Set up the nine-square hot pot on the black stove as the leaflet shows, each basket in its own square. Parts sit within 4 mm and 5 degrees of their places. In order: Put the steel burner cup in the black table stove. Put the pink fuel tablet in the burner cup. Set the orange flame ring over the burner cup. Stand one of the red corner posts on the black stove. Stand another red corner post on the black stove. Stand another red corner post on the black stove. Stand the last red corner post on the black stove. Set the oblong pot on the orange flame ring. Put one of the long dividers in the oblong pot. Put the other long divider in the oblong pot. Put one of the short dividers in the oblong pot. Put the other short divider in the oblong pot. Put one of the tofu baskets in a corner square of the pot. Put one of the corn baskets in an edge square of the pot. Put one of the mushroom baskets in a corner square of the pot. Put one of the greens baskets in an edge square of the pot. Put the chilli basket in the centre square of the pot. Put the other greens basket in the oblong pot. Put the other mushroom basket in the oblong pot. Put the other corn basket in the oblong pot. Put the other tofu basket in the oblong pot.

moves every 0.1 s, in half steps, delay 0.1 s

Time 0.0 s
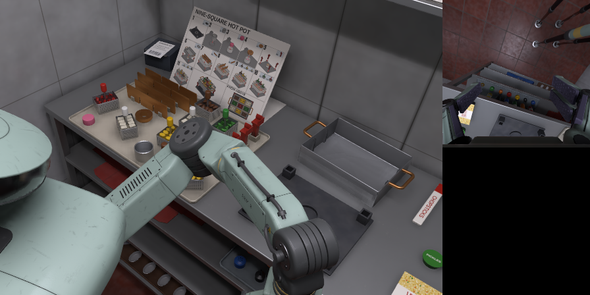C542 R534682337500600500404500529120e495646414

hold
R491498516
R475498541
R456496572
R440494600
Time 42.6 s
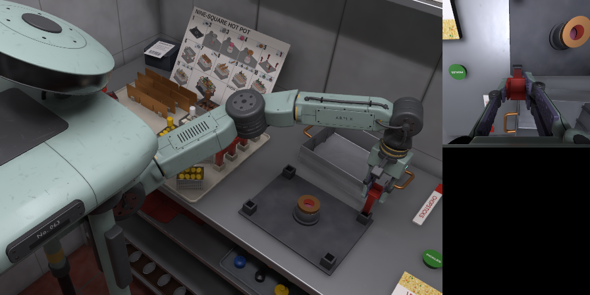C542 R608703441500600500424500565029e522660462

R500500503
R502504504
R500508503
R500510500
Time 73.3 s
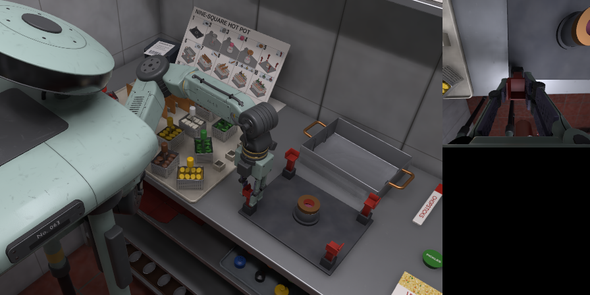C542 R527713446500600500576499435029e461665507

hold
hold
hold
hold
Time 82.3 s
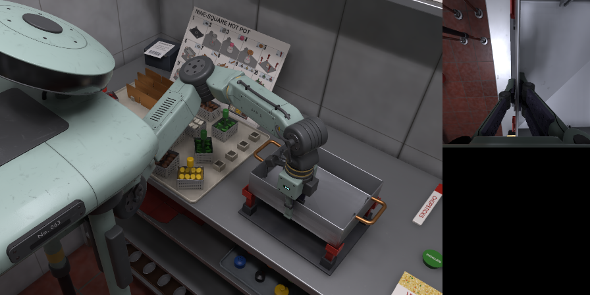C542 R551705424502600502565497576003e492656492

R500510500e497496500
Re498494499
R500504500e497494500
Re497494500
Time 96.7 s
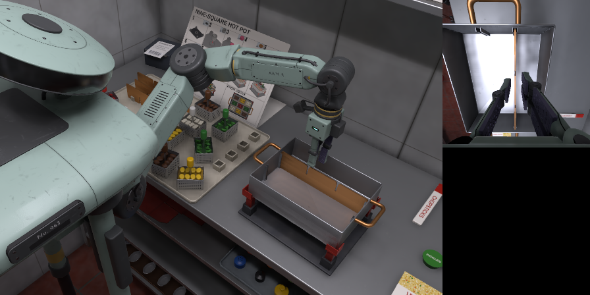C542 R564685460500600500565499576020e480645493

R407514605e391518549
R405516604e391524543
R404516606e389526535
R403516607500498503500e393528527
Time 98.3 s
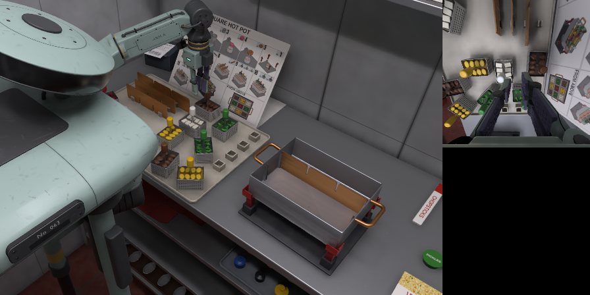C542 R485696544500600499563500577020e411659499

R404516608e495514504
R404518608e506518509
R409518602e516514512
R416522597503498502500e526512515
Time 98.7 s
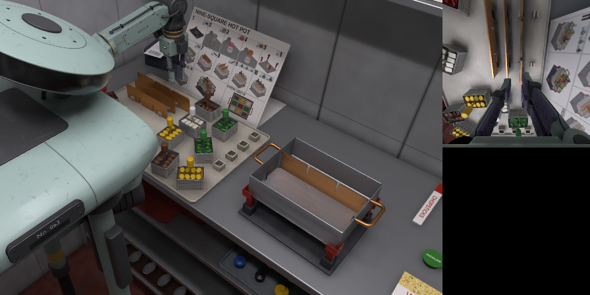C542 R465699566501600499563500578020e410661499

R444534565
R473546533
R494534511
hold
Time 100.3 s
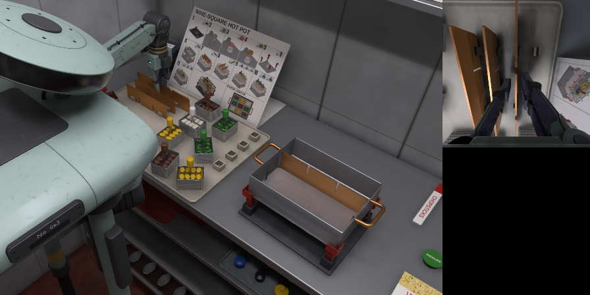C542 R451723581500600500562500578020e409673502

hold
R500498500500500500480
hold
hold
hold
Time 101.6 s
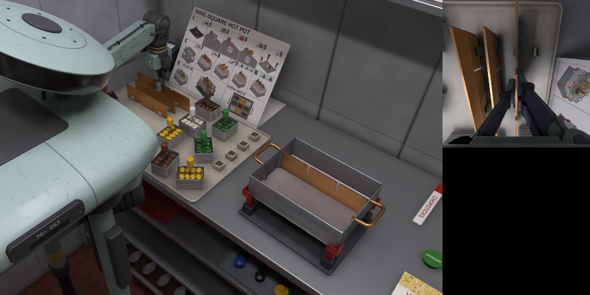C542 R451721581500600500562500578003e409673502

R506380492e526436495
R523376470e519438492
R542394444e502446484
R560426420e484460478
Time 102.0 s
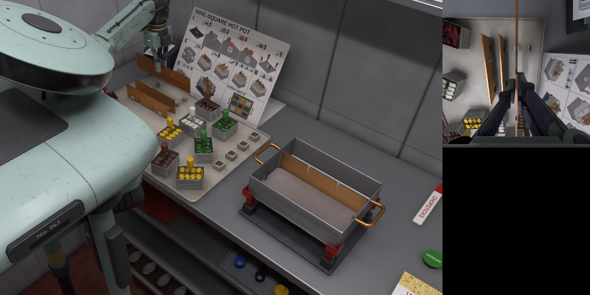C542 R453699578500600501562500578003e413661501

R572456404e477472478
R576478394498502499500e478484483
R580484390498502499500e485484486
R580486390e494484491
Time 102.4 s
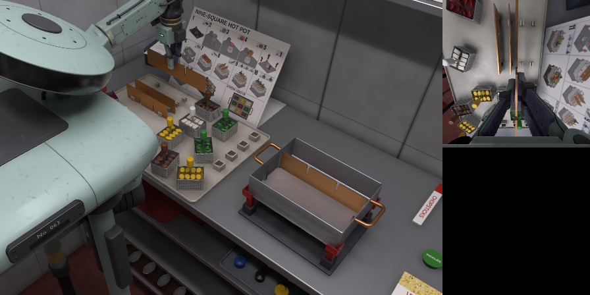C542 R467687560499600502563499578003e409654496

R581486391e506482495
R580486392497500500500e516482499
R581488391e524478501
R581488391e532474501
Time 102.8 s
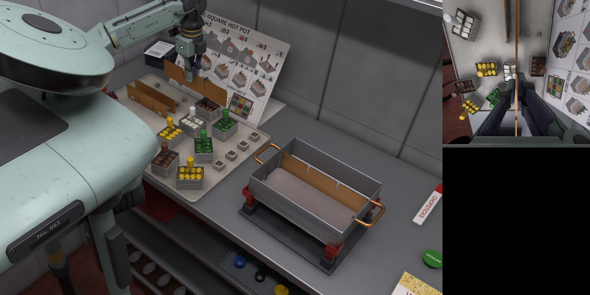C542 R485684537499600502563499578003e410650495

R581486391500502500500e539472501
R580486392e546470502
R580486392
R581486391e568496519
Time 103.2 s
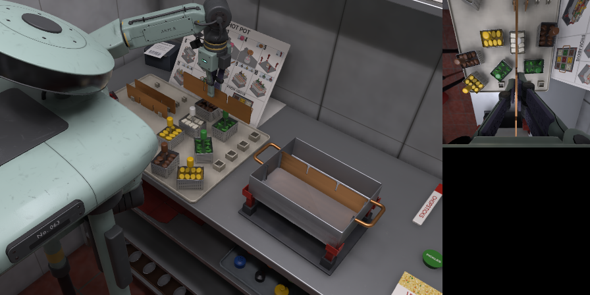C542 R502681515498600503564499577003e418644495

R582486389e578494516
R581486391e590500517
R578486391499502502500e596498512
R578486391e602494504
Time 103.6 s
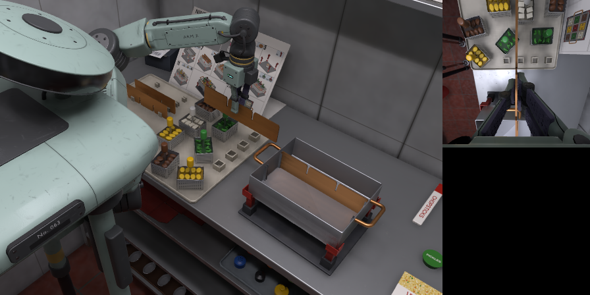C542 R519678492498600503564499577003e434642498

R580486392e610496497
R580484392
R580486392e617500480
R578486391500502500500e618498468
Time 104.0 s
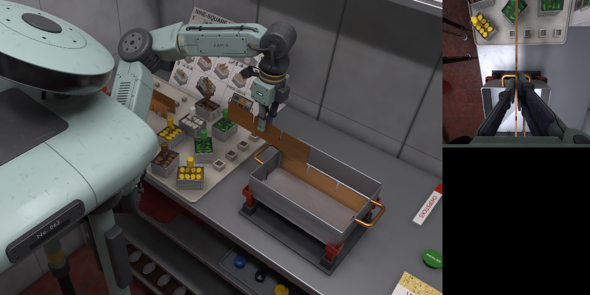C542 R536675470497600503564500576003e456640497

R581488391e615494456
R576496397e612506454
R569508404501500498500e599514457
R545530439e561516475
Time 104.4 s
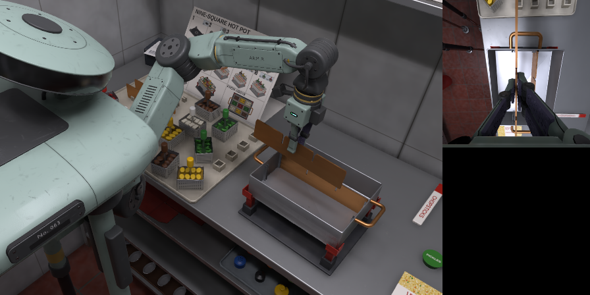C542 R553673447496600503565500576003e482640489

R522540474e524516495
R505530496
hold
hold
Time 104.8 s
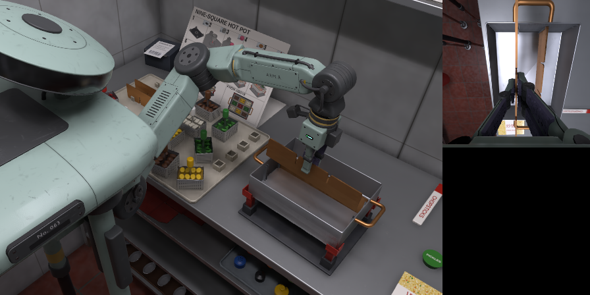C542 R559680439496600504565500576003e490643486

hold
R503504500
R504510501
R504514501
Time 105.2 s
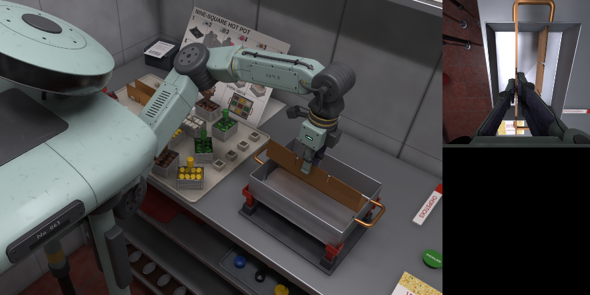C542 R559680439497600503565500576003e490644486

R504514501
R504512498
R502510497498500499500
R501508498
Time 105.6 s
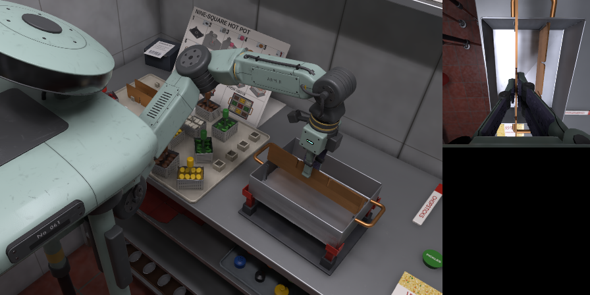C542 R560683439497600503565500576003e491645487

R500506500497500498500
R500508500498500496500
R500510500496500495500
R500512500
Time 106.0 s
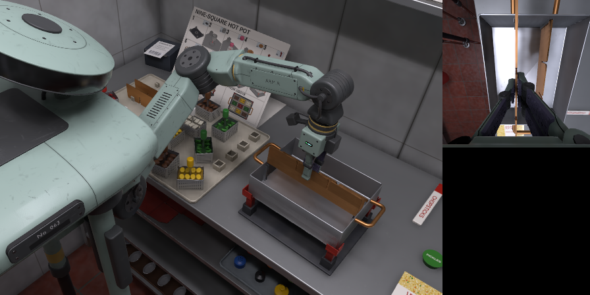C542 R560685439498600502565500576003e490647488

R500516500
R500518500e496504505
R500520500e496504505
R500528500e497510508
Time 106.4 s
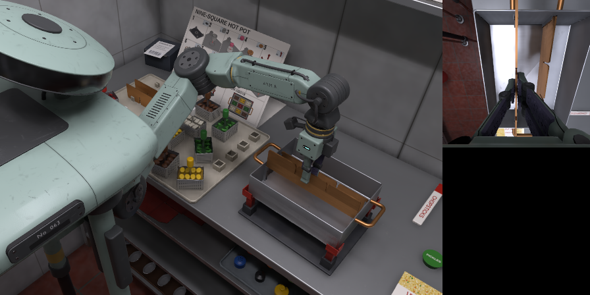C542 R560688439500600501565500576003e489648490

R500538500e498516509
R500542500e500518510
R500538500e500518510
R500530500e500514507
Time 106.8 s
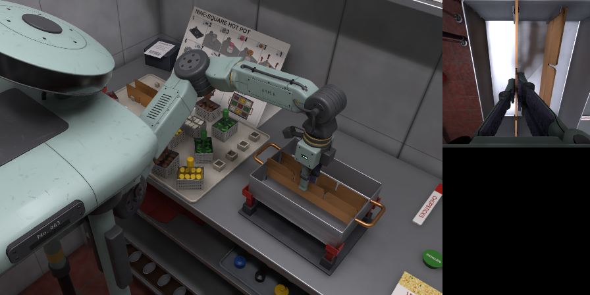C542 R560696439500600501565500576003e489651491

R500520500e499510504
R500508500e499504502
R500502500
hold
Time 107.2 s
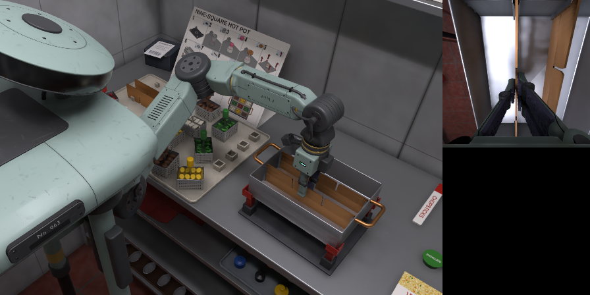C542 R560701439500600501565500576003e489653492

hold
R500500500
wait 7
R500500500500500500514
hold
hold
hold
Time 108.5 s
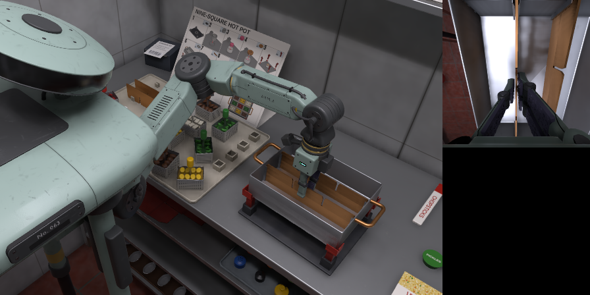C542 R560701439500600501565500576010e489653492

hold
hold
R500494500
R500466500
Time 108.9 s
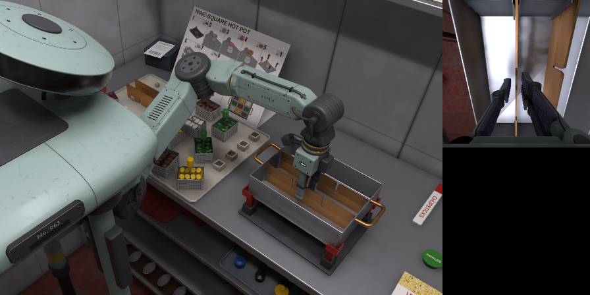C542 R560701439500600501565500576020e489653492

R495438506498500499500
R476422529e466470505
R451424559e437472521
R430460585e413494540
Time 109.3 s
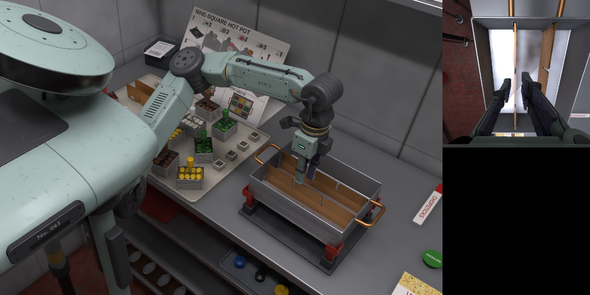C542 R555686445501600500565500576020e482648493

R415494604e395518551
R409512612e383534553
R408514611e383536543
R409514609502498501500e377522528
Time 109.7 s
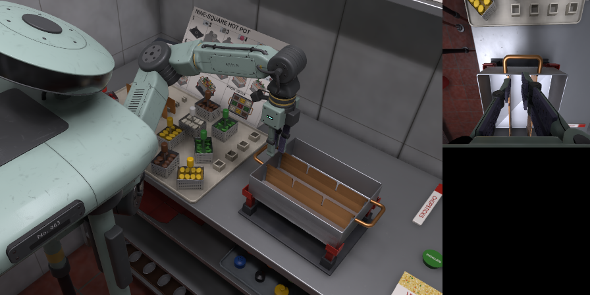C542 R539685464501600500565499576020e465652501

R410514610e374508511
R410512610e379510502
R406512612e378502489
R408512611e388502484
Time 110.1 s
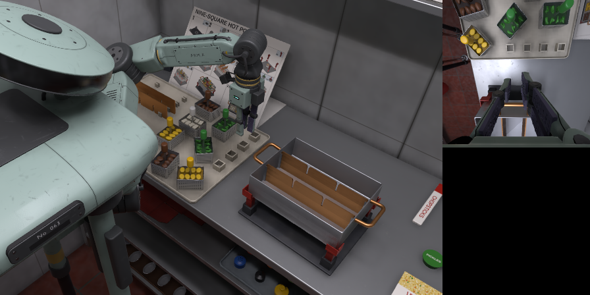C542 R520688487501600500564499577020e439655505

R408512611500498503500e395494474
R412514609e407502474
R410514610e422514477
R409512612e430504473
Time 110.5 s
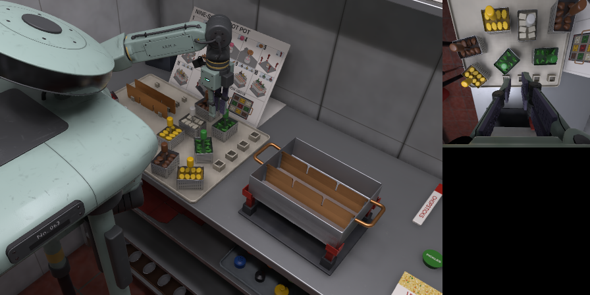C542 R500691510500600500564500577020e416656500

R409512612e440496470
R408510611e451508479
R412512609503498500500e466522489
R409514612e474516491
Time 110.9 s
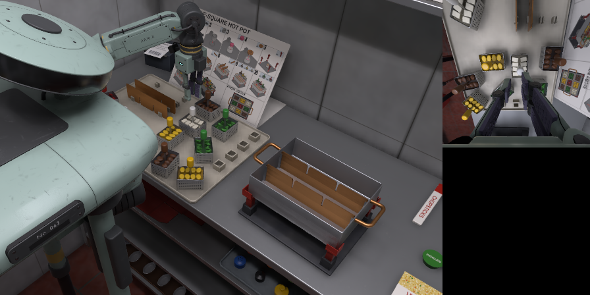C542 R481693532500600500564500577020e404657495

R410514610e484492488
R412512609e495488494
R412514609e505500504
R417528605502498501500e512520514
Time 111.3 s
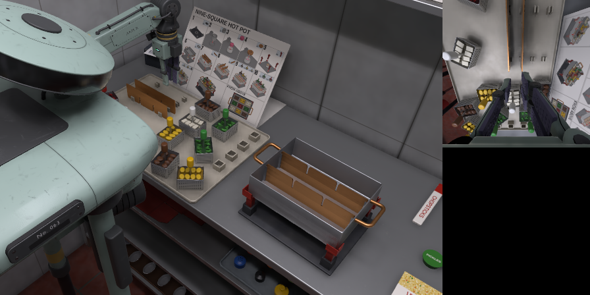C542 R461696555501600500563500578020e400658493

R429540592e514526515
R457552558
R482554524
R501534506
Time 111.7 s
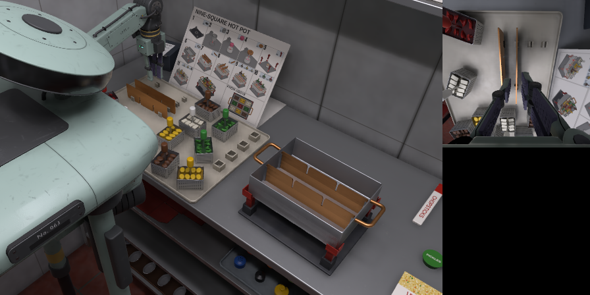C542 R448704571501600499562500578020e402663496

hold
hold
hold
R500520500
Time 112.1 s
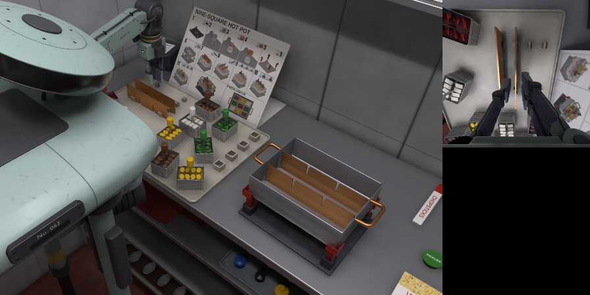C542 R448707571500600500562500578020e401665496

R497540500
R497556500e487524498
R497558500e488522499
R500552500
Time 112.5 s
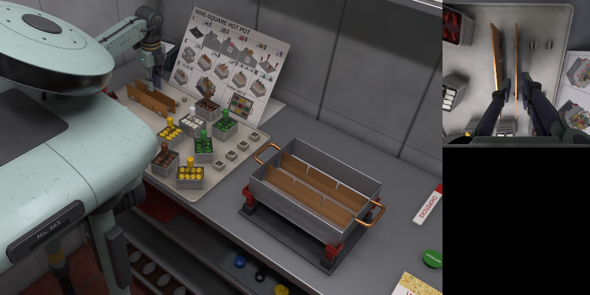C542 R447716571500600500562500578020e400669496

R501540498
R500522500
hold
R500500500
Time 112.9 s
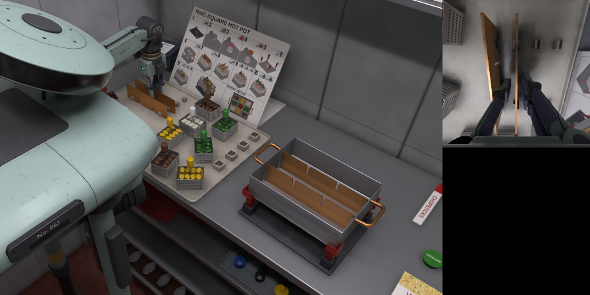C542 R447723571500600500562500578020e398673496

hold
R500500500500500500480
hold
hold
hold
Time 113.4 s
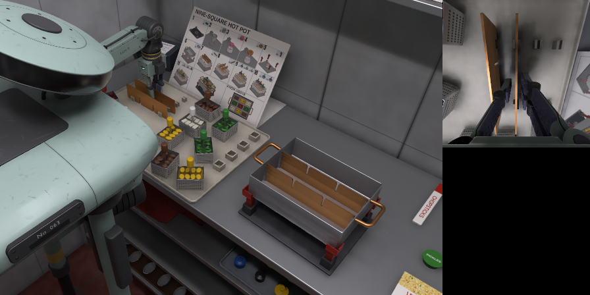C542 R447723571500600500562500578015e398673496

hold
hold
hold
hold
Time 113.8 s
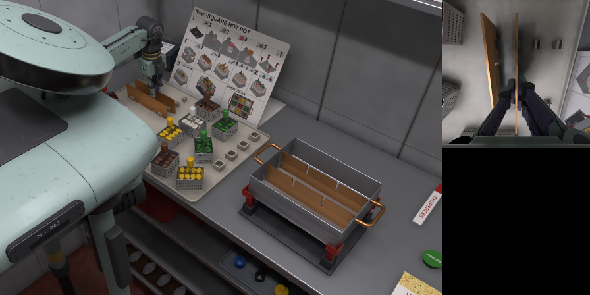C542 R447723571500600500562500578003e398673496

R500496500
R500470500
R501438498
R505400494e515448496
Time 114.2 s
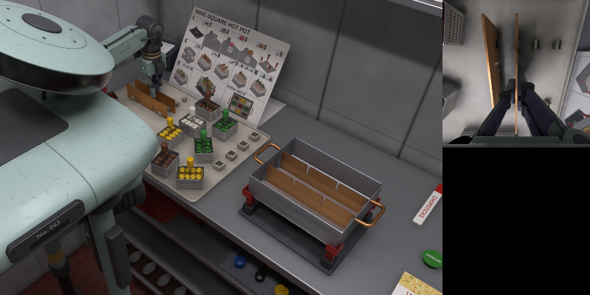C542 R447721571500600500562500578003e399672496

R515382484500496500500e521436496
R540388460500486500500e517438490
R561414435499478502500e510450487
R578444416499474502500e502462487
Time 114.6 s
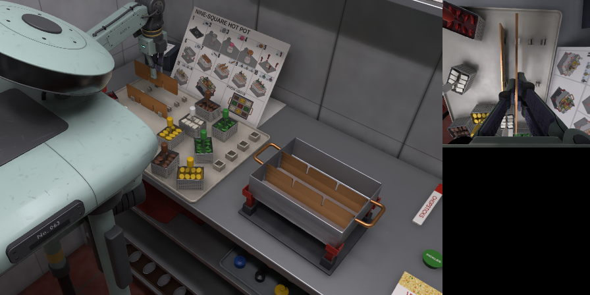C542 R451699567500600501559499581003e402661495

R589468404500470500500e501470488
R590484402498468499500e506474492
R595484399498466499500e515472496
R594484398498468499500e524468498
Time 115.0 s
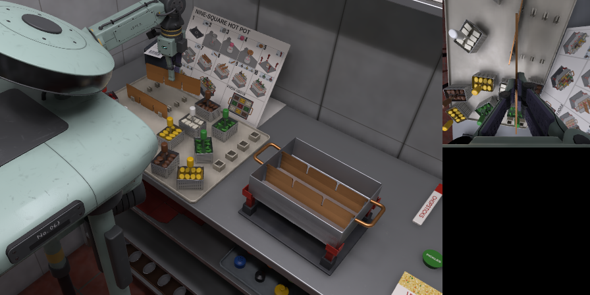C542 R469690548499600501541499591003e402653492

R595484396498468499500e531464498
R592484399497468498500e538474506
R595484399497466498500e548490519
R594486400498468499500e558496523
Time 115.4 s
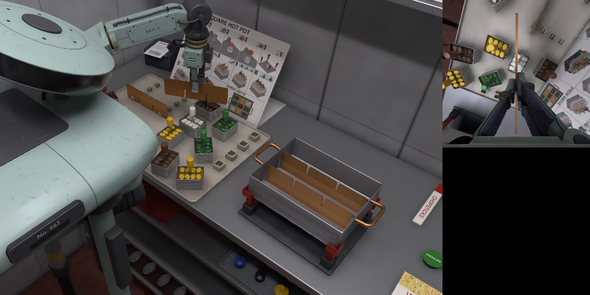C542 R489687527499600501518499598003e409646492

R594486400498468499500e567496525
R595484399498468499500e576492522
R594484398498468499500e584494520
R594484398498468499500e594502520
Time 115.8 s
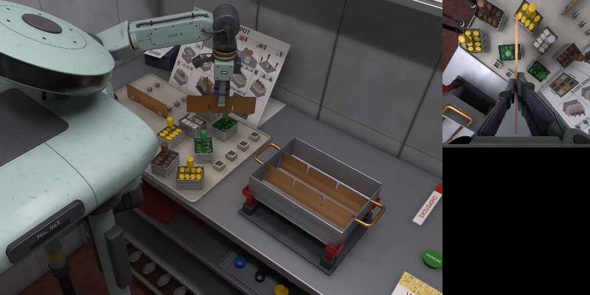C542 R509684507499600501494499600003e422645497

R594484398498466499500e603494512
R593484402498468499500e605494506
R595482399500468500500e614492498
R591484401500468500500e616500492
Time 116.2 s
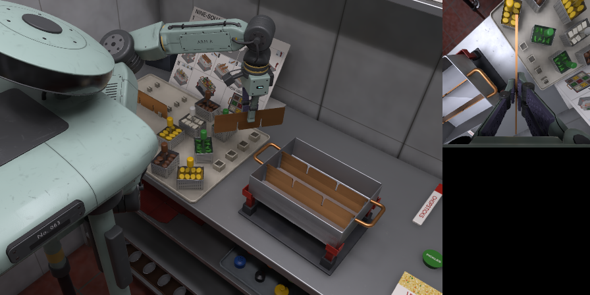C542 R529680485499600500471500596003e444643499

R592484399500466497500e616496479
R590486402500468497500e616502472
R594484398500468497500
R594484400498468499500e617498450
